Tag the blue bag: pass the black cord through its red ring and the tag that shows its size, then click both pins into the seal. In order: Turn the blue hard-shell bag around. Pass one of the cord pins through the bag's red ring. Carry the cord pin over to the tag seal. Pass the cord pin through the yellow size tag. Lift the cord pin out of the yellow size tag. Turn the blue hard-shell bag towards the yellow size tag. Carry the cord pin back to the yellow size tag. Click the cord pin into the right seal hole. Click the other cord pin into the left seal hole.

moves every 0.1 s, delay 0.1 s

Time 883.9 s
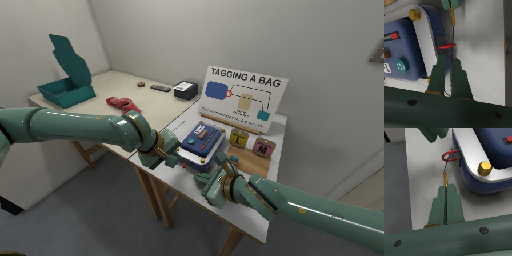C539 R511609316440561551555485582002e607572256 L495598328544584531425554461010e399549309 E523539

R527490491493477490500e515454502 L548482494517527493500e521503515
R528488498495477495500e511472496 L549484493518525492500
R530486506497477500500 L548485492520525492500
R531485511499477504500 L540489491522524492504
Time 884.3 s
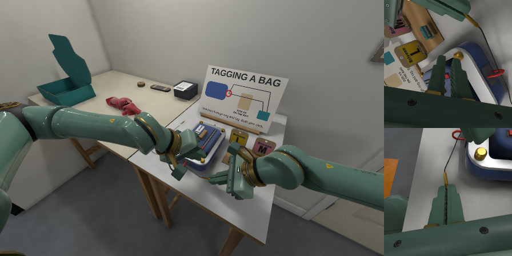C539 R523604313434572524523489597002e614553257 L516591325565570530425566509010e407551315 E523539

R531486512500478506500 L527494492523523491500
R530486512501478507500 L518498492525522491505
R530485512501478507500 L514501491526520491500
R528486511500480507500 L513502491527518490500
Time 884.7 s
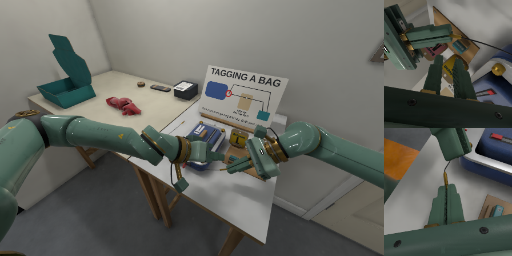C539 R536597318423564499490489599002e614555256 L528588321582550526445562556017e411557316 E523539

R524488509500484507500 L512502490527517490500
R516492506501489506500 L510502491524514491504
R507496502 L508502493519510493500
L505501495512506496500
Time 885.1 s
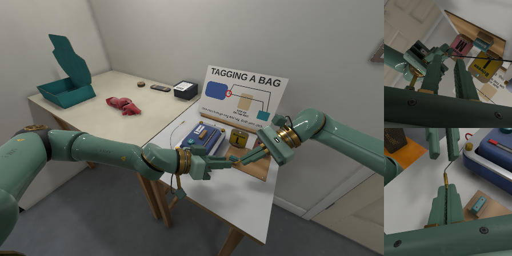C539 R545592321419556484471486595002e608553261 L533589317593529521468540586021e409565313 E523539

L502500497505502498500
hold
hold
L505502501500500500500
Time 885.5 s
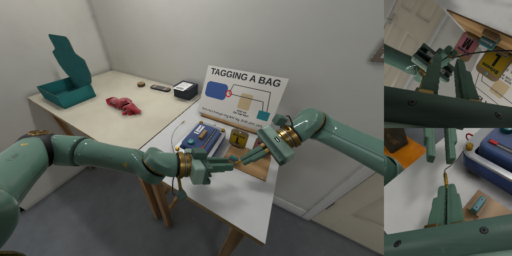C539 R545592321419557484471486595002e608553261 L534589317595525520472534590021e410568312 E523539

L510505503
L511505504
L510503503
L509500503
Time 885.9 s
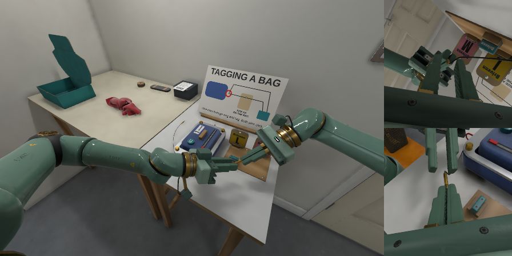C539 R545592321419557484471486595002e608553261 L538591318595525520472534590021e413570313 E523539

R500499500 L507499502
L504500501
hold
L500499500500501499500
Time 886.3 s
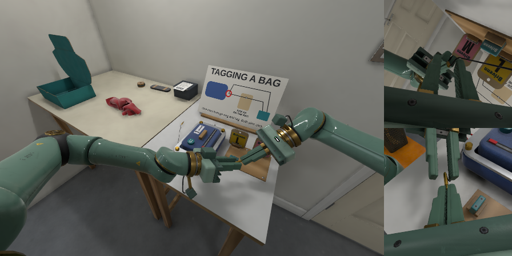C539 R545593322419557484471486595002e608553262 L540591319595525520472534590020e416571314 E523539

L501499499500501499480
hold
hold
hold
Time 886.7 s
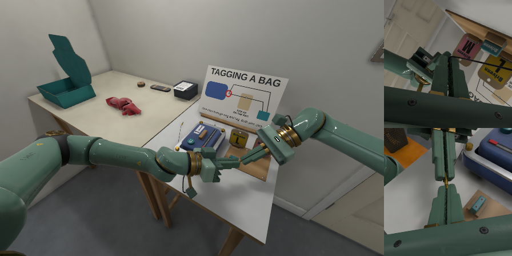C539 R545592321419557484471486595002e608553262 L541591319595524519473534590004e416571314 E523539

hold
hold
R500500500500500500511
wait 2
L499499500
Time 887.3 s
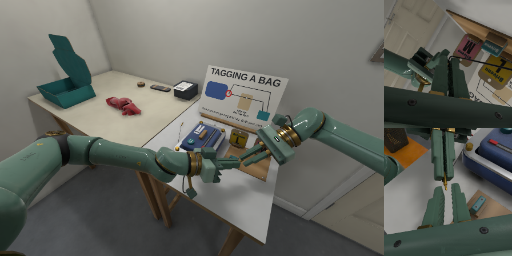C539 R545592322419557483471486595013e607553262 L541591319595524519473534590004e416571314 E523539

R504496501 L499499502500498501500
R512491504 L500499504500497501500
R515489508496505498500 L500499506499495501500
R511491511489513495500 L500499508499492502500
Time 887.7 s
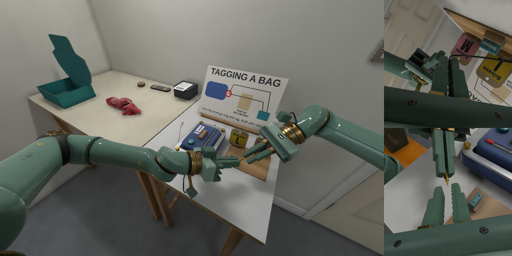C539 R549590323419557484472487595013e607552262 L541591320594525522470534589004e416571314 E523539

R507492513484520494504 L500499510499490503500
R505491515481524493500 L500499512498489503500
R505491516480526494504 L500498514498488503500
R505491517480527495500 L500498516498486503500
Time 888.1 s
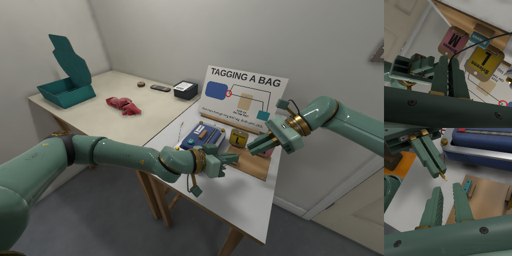C539 R552586329421562494503514599019e608548262 L541591326589530536455535582004e419572315 E523539

R506491516480527496500 L501499516499485503500
R505491516481527497500 L501499515499485502500
R505492517482528498505 L501499514499486502500
R505492517482529499500 L501499512499488502500
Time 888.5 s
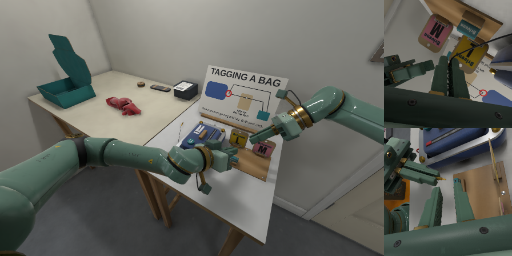C539 R554583337425566507543540581024e608544263 L541591333578534553437535569004e426575316 E523539

R505493516482529500500 L502500511499490502500
R504496516482529501500 L504499511499491501500
R503498518483529503500e497492502 L506500511500492501500
R502501520483529504500 L507501511500493501500
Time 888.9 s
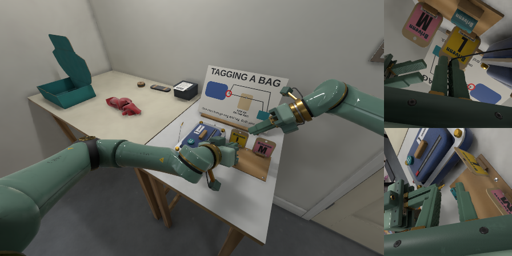C539 R557581345431569520570559540024e607541263 L543591338568537563427535558004e433578317 E523539

R501505521484529504503 L507500511500494500500
R500508522485530505500 L507500510500494500500
R498511522485530506500 L507501509500494501500
R499512522486529507500 L507501509499494501500
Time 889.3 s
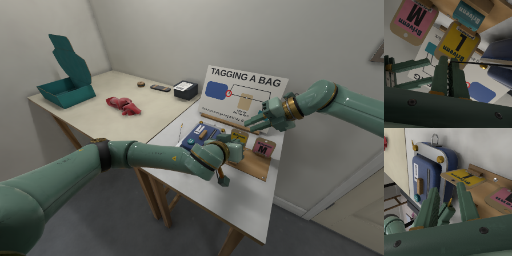C539 R557584355437571532573568491027e604539266 L546591343561538570421534551004e440580317 E523539

R498511519489525506500 L506500508500494500500
R498508514492519505500 L505500506500495500500
R499505508495512504500 L503500503
R500502503
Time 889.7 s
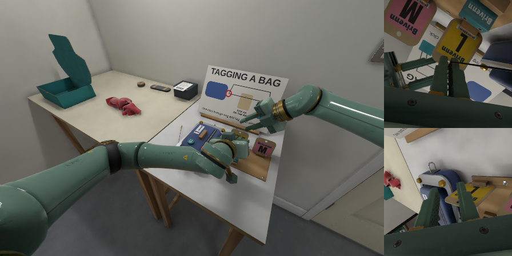C539 R557588362444572541557570457027e599541269 L548592347555539574417534544004e447581316 E523539

R500500500500501500500
hold
hold
R498504498 L500498505
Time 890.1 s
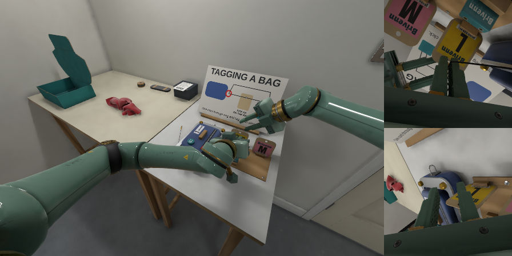C539 R557588363444572542556570455027e598541269 L549592347555539574417534544004e447581316 E523539

R497508496 L500498510
R497508496 L501499509
R497507496 L502500507
R497505496 L504500506
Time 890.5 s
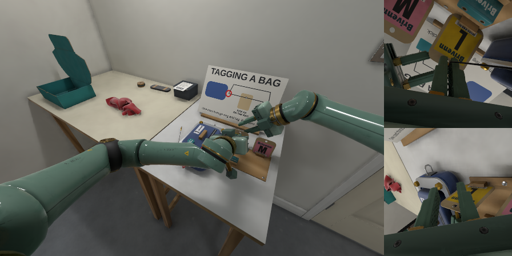C539 R556592362444572542556570455027e599542269 L549592350555539574417534544004e447580317 E523539

R498502496 L504500506
R499501497 L504501505
R498501497 L503501505
L502500503
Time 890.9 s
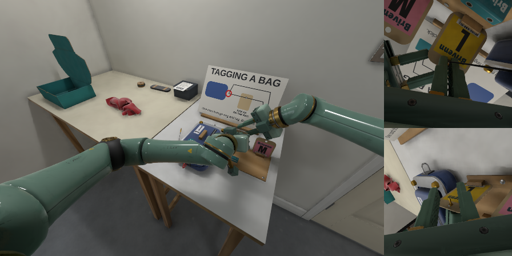C539 R555593360444572542556570455027e600543268 L551593353555539574417534544004e448579317 E523539

hold
hold
R499499499500500500474 L499499500
hold
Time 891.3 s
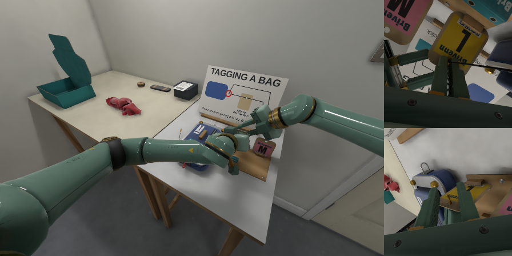C539 R555593360444572542556570455027e600543268 L551593354555539574417534544004e449579318 E523539

hold
hold
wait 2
L500499500500499500510
L500499500500499500508
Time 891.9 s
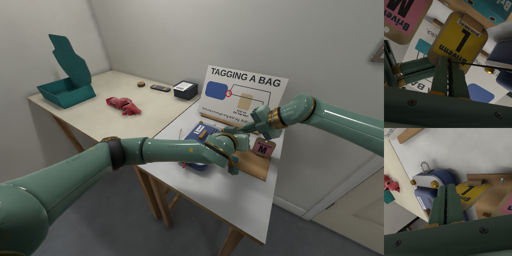C539 R554593360444572542556570455001e600543268 L551593354555539574417534544004e448579318 E523539

hold
L499500499
R501500501 L498497496499501502500
R503501505 L495492491496501505500
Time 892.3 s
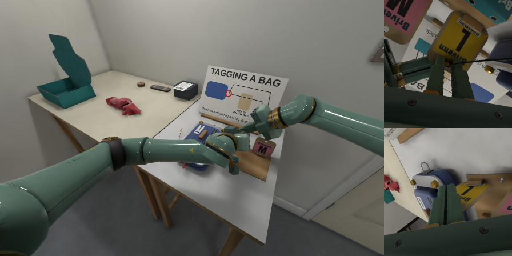C539 R554593360444572542556570455001e600543268 L551593354555539574417534544012e449579318 E523539

R505502507 L491488489493501508500
R505502508 L487488491491501510503
R505502509 L482489496487502514508
R505502509 L476491501483503518500e496468513
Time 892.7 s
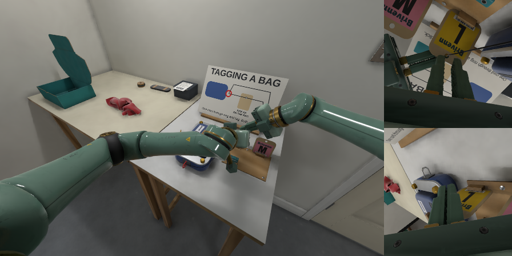C539 R556594363444571542556570455001e597545270 L547588350551551569414529542015e448575320 E523539

R505503509 L470491504480504521506
R505502508 L467489503479505521500
R503500505 L467489502478505521505
R501499502 L467491503478505521500
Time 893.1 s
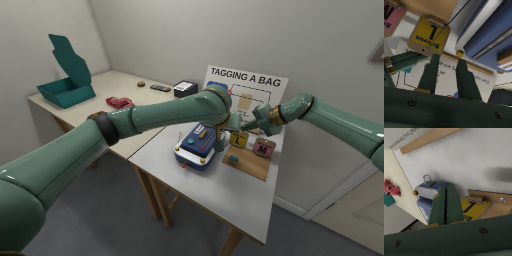C539 R559595367444571542556570455001e591547272 L535585351535580548411514542026e446561325 E523539

L468495503477506520504
L469501504477506518500
L473504504481506515500
L479503503486504512500
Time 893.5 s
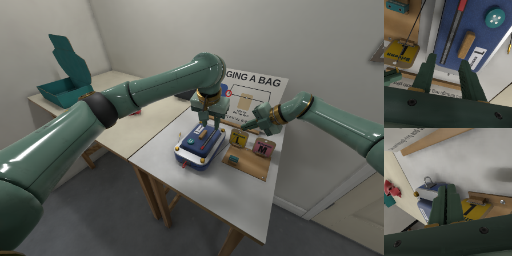C539 R559595367444571542556570456001e590547273 L521583353511598515412503548035e447549327 E523539

L487501501491502507500
L495500500496501503500
hold
hold
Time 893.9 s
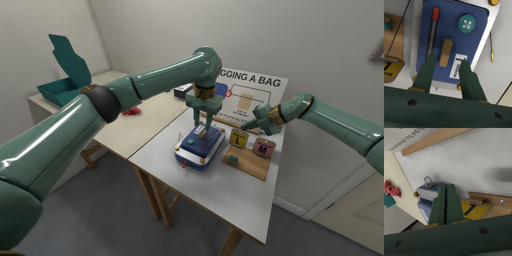C539 R559595367444571542556570456001e591547273 L515584354500600500415500552035e449545327 E523539

hold
L501507499
L503515500500499500500
L503517500
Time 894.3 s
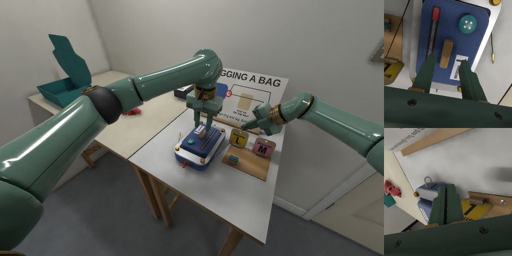C539 R559595368444571542556570456001e591547273 L516587354500600500414500552035e449546327 E523539

L502515500
L501513499
L500511499
L499506500
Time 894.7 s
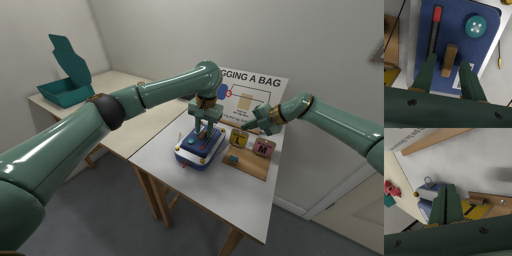C539 R559595367444571542556570456001e591547273 L516594354500600500414500551035e450551326 E523539

hold
L500499499
L500499499500500500476
hold
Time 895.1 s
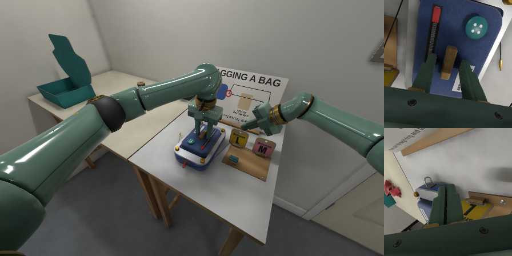C539 R559595368444571542556570456001e591547273 L516595354500600500414500551035e450552326 E523539

hold
L500499499501500500496
hold
hold
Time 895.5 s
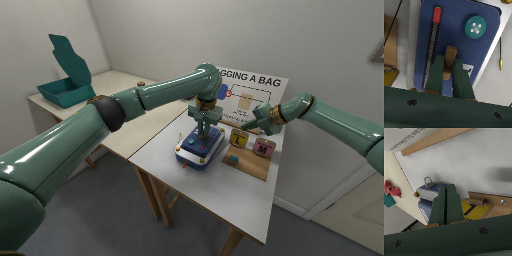C539 R559595367444571542556570456001e591547273 L516595354500600500414500551013e450552326 E523539

hold
R501499500499502499500 L500500500500498500500
R503498501499504499500 L499500500500496500500
R506498503500506498500 L497500500500494500500
R509497504500508497500 L496500501500492500500
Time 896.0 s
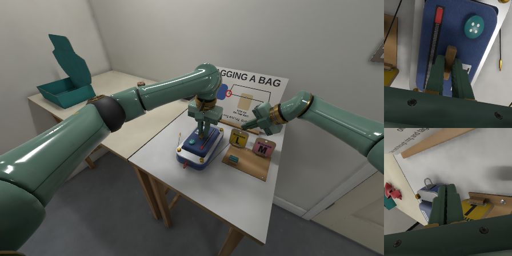C539 R560594368446572543555569453001e591546273 L516595354500600500413500549012e450552326 E523539

R511494504500511497500 L496500501501489500500
R514492504500514497500 L495500501501487501500
R518490504500516497500 L495500501500486501500
R519488503500517496500 L494500502500485500500
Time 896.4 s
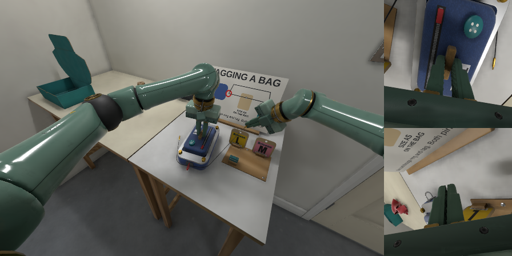C539 R565593370457575551549567444001e595542271 L515595355500600500406500535012e448551326 E523539

R520486502500518496500 L493500503501483500500
R521485502501519496500 L493500502501482500500
R522486503502519497500e498472497 L494500502500483500500
R521486505503519497500e493474499 L494500502500483501500
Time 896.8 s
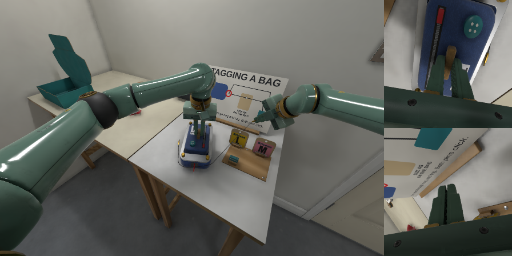C539 R574587371478576561536564432001e598532268 L512595356500600500401500510011e446549327 E523539

R520488506503518497500 L494500501500482501500
R520489507503517498500 L494500501500482500500
R519489508503515498500e492493502 L495500501500484500500
R518490508504514498500e496500502 L496499501500485500500
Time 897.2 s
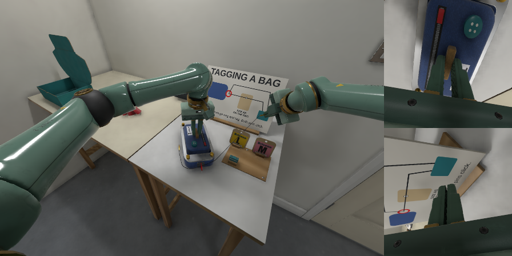C539 R584582374498574568518567428001e595523268 L510595357500600500402500483011e443548327 E523539

R517491508504512499500e497503503 L497499501500486500500
R516492507503509499500e497504503 L498499501500488501500
R514493507502506499500e498507503 L501499503500490501500
R512494506501503499500e498508504 L503499505500492500500
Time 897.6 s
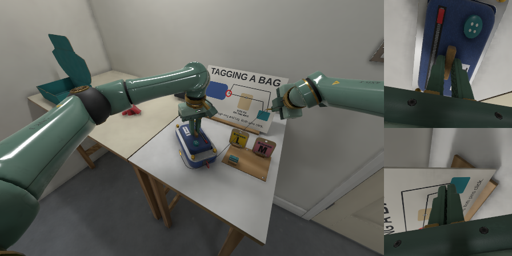C539 R592578377512570570507570429001e593524269 L508595357500600500408500462011e442546327 E523539

R507497503 L505499509500495500500
R502498501 L507499511
L508499512500499500500
L508499514
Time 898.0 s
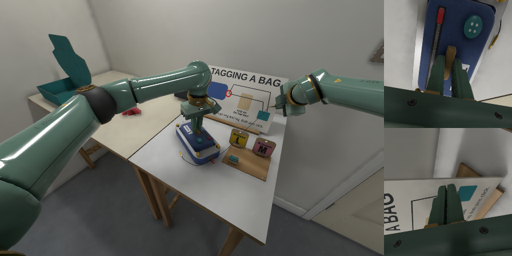C539 R595577379515569570506571429001e593526270 L511595361500600500411500454011e447546327 E523539

L508499515
L509499514
L508499513
L506499511
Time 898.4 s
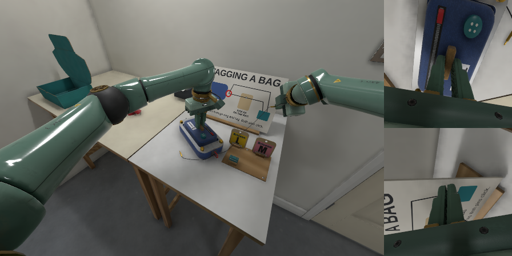C539 R595577379515569571506571429001e593526270 L514595368500600499411500454011e455546326 E523539

L504499507
L503499505
hold
hold
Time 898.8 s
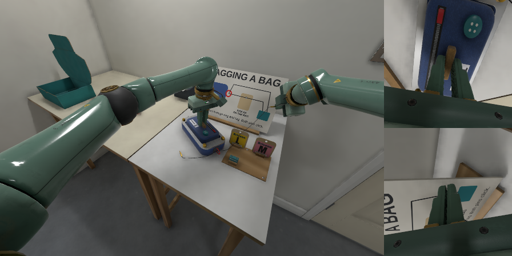C539 R595577379515569571506571429001e593526270 L517595371500600499411500454011e461545326 E523539

hold
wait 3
L500499499501500501519
hold
L500499499500500500500
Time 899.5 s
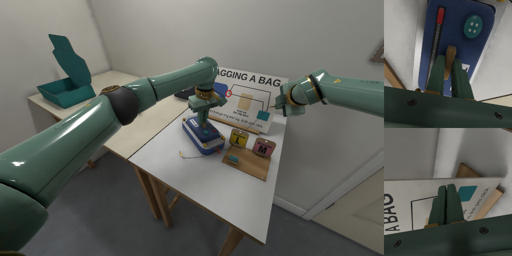C539 R595577379515569571506571429001e593526270 L517595372500600500411500454023e461545326 E523539

hold
R498498499500501501500 L499498500
R490496495501501504500 L499490500
R479494491502501508500 L500481498500499499500
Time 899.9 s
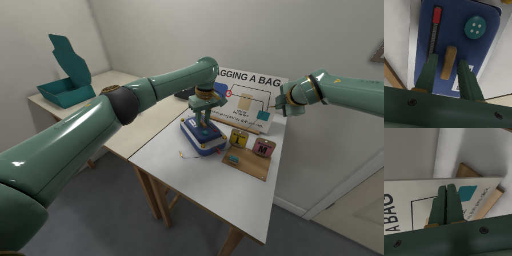C539 R595577379515569570505571429001e593526270 L517595372500600500411500454030e461545326 E523539

R471492488502502511500 L503479492500496495500
R465491487502503513500 L506480485498492491496
R463491486502503514500 L508482477496488486500
R464493484502502515500 L511483471495484481500
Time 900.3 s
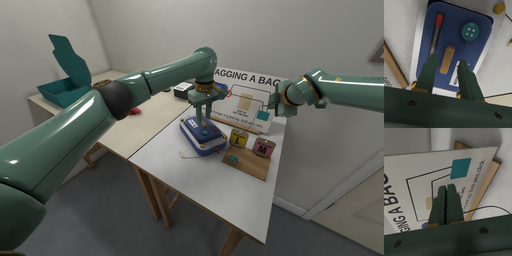C539 R583574375506569572491573432001e595520267 L518586369507600499415506448026e456542326 E523539

R466496480501502515500 L512484468493483479500
R469499478501502516500 L513484468491484479495
R473503476500502517500e521510490 L513483468489484479500
R477505475500503518500e527522489 L513484469487484479500
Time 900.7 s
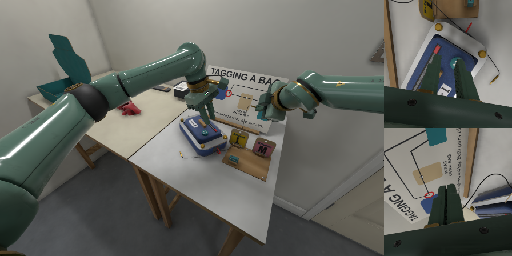C539 R568573366493567574472570435001e599516263 L523579355537593495434522428021e440545326 E523539

R480508474500503518500e527529489 L516488473486485480500
R481510474499502517500e525532488 L520491479486486480500
R485511475499502516500e523537488 L523496485485487480500
R488513475498502515500e521541487 L525500490484488480500
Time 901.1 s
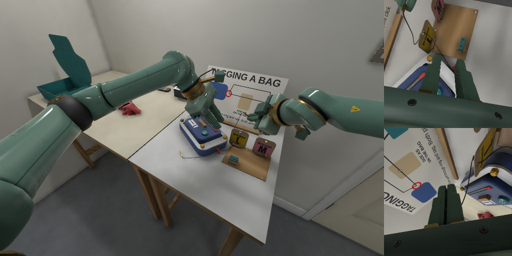C539 R558576355479563574452560436001e611527258 L530574344564576491460522411021e429552324 E523539

R491514476498502514500e518546485 L526502494484490481500
R492514477498502513500e514548483 L524502495484491482500
R493513479498501512500e510544484 L519502496487493485500
R495511483499501510500e507536485 L513502498491495490500
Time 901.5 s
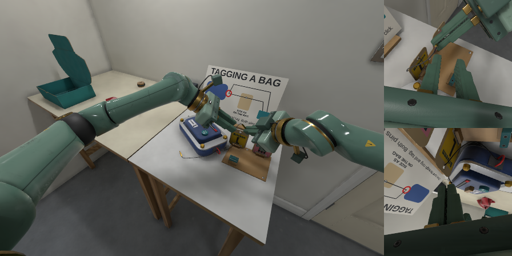C539 R553583344468560573438546436001e618547252 L541574341584552487480507402021e429563322 E523539

R497507490499501506500e503521491 L507501499495498495500
R498501496500500502500 L503500499499499498500
R499500499 L500500499
hold
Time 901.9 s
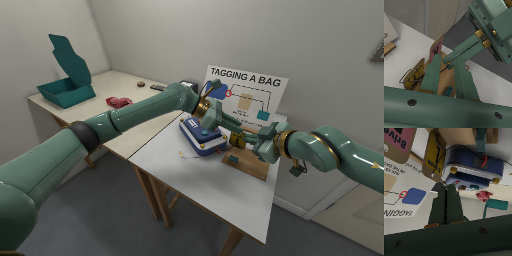C539 R551586340463558573434539436001e620557248 L545574340589543487485500401021e430567321 E523539

hold
hold
hold
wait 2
L504502497
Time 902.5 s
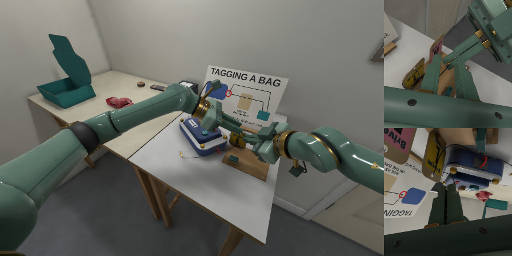C539 R551586340463558573434539436001e620557248 L545575340589543487485501401021e430568320 E523539

L507505495499501500500
L508507496
L506508498
L503504498
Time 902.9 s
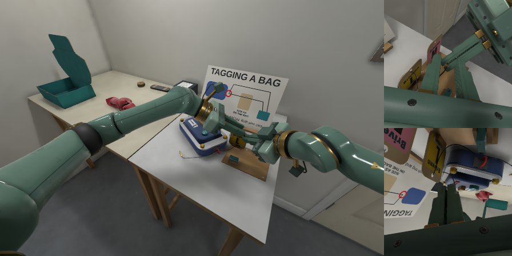C539 R551586340463558573434539436001e620557248 L547577339589543486484500401021e432569320 E523539

hold
L500499499
L500500500500500500479
hold
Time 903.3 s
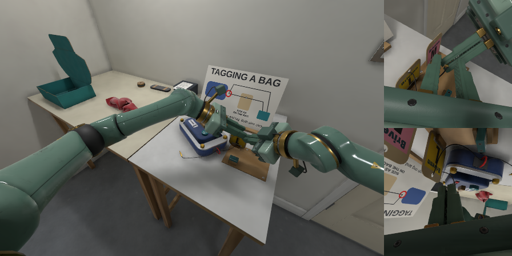C539 R551586340463558573434539436001e620557248 L548578339589543486484500401021e433570320 E523539

hold
hold
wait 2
R500499499500500500511
hold
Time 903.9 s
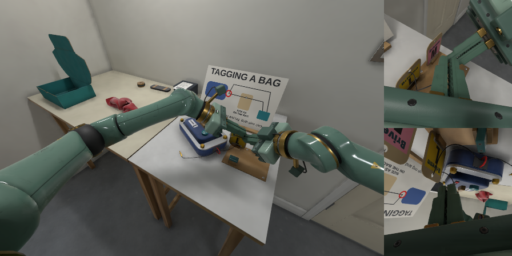C539 R551586340463558573434539436001e620557248 L548578339589543486484499401004e433570320 E523539

hold
hold
L499499499
R502496494e503502495 L497497499501500502500
R505491488e506505490 L494495499501500505500
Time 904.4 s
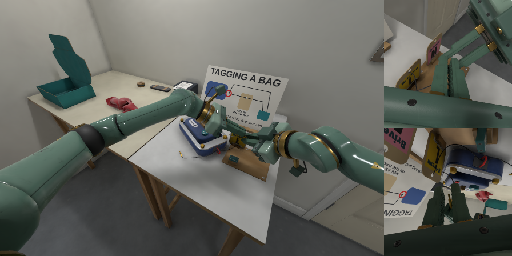C539 R551586340463558573434539436012e620557248 L548578339589543486484499401004e433570320 E523539

R503494482498497496500e506502491 L496504494503501512500
R497503478495493491500e503498496 L500518490504502519500
R492510475493490487500e501492502 L502524490505503523500
R488515472491487485500e499486507 L501525491505503524500
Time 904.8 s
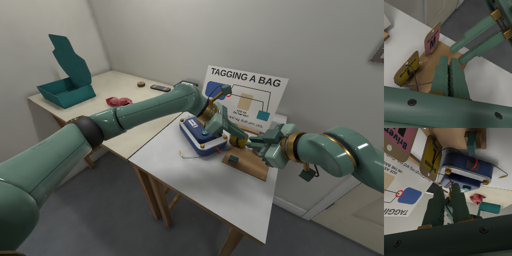C539 R552585332464563569440541431012e623557244 L547581337580558486483501401004e435563323 E523539

R486516471490485485500e497483509 L501522493504502521500
R487515472491485486500 L501519496503501517500
R489513478493488489500 L502518498503501513500
R492510484494491492500 L502517499503501511500
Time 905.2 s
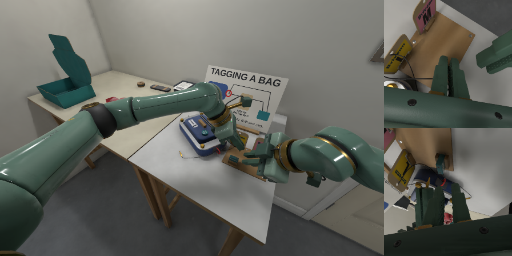C539 R547591320466579552466541416012e621551248 L548592334558581488479500402004e445556326 E523539

R496505491496495495500 L501511499501501507500
L500503499
hold
hold
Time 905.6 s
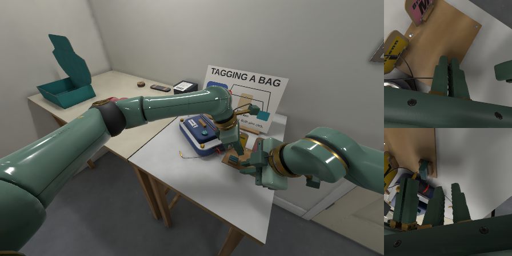C539 R545594315469584544476538411012e620549250 L548597334548587489478500403004e450555326 E523539

L498500498
L496500497
L496500497
L497500498
